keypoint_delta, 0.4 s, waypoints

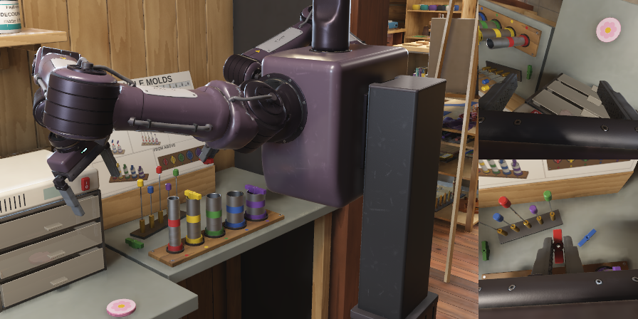R -89 454 1531, -42 79 44, 71 0 70, 14. L -296 415 1159, 24 91 33, -47 41 -78, 110. Base. Camera 654, 0 29 96, 100 1 0

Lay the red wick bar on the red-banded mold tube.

R446501363509501507489501488 L500500499 B500500500
